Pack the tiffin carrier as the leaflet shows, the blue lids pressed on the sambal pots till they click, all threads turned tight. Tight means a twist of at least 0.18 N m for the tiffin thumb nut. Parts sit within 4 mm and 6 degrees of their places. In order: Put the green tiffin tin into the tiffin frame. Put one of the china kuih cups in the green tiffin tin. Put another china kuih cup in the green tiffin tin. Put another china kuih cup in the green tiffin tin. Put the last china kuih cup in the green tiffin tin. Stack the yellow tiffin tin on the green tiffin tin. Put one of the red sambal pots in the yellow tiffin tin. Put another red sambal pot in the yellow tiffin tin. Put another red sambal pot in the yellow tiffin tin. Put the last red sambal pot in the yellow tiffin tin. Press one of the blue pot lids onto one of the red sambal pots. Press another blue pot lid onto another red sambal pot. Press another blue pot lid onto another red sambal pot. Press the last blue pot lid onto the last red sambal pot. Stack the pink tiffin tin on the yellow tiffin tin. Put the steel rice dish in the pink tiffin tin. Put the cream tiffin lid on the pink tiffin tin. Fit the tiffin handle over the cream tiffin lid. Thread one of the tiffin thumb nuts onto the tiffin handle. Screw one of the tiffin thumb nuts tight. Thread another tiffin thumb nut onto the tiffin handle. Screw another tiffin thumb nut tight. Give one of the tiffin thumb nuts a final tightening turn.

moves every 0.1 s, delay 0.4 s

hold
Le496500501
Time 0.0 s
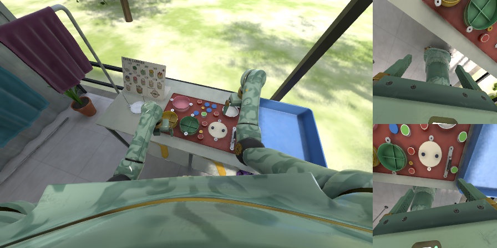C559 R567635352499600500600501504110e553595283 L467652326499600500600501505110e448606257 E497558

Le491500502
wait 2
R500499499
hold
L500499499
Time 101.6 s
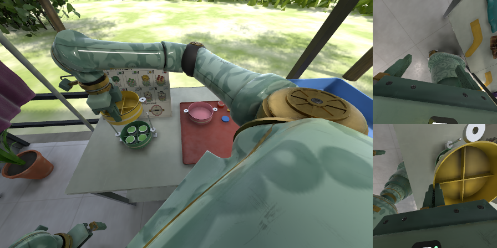C552 R440584322502600498477502597003e507541347 L413654235500600499564500577110e458612180 E450552

R500509501501501501500
R500519502502501501500
R501520501
R501515500
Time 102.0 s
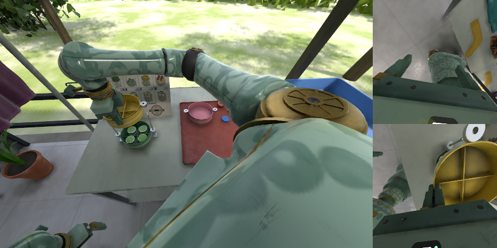C552 R440588322501600498477502597003e507544346 L413654235500600499564500577110e457612180 E450552

R501511500
R500508500e501510498
R500506500
R500505500
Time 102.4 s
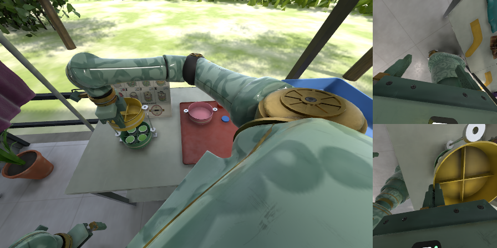C552 R440594322500600499478501598003e508548346 L413654235500600499564500577110e457612180 E450552

R500505500
R500504499
R501502499
hold
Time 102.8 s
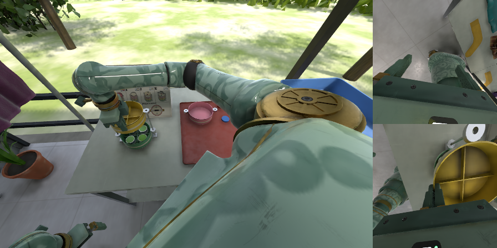C552 R440598322500600499478501598003e508552345 L413654235500600499564500577110e457612180 E450552

hold
hold
R500502500
R500505500
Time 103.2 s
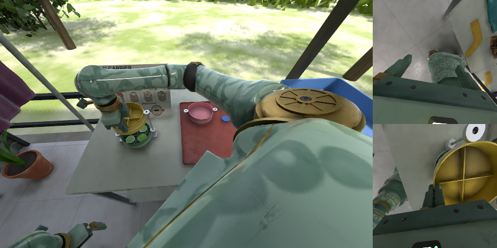C552 R440600322500600499478501598003e509553345 L413654235500600499564500577110e457612180 E450552

R501507500
R501507500
hold
R500501499
hold
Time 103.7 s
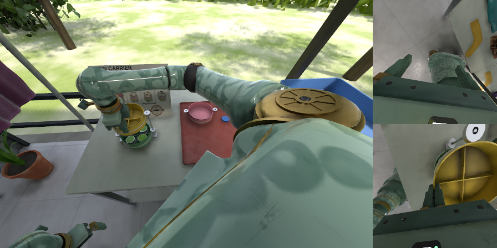C552 R440602322500600499478501598003e509554345 L413654235500600499564500577110e457612180 E450552

R500499500
hold
R500501500
R501505499
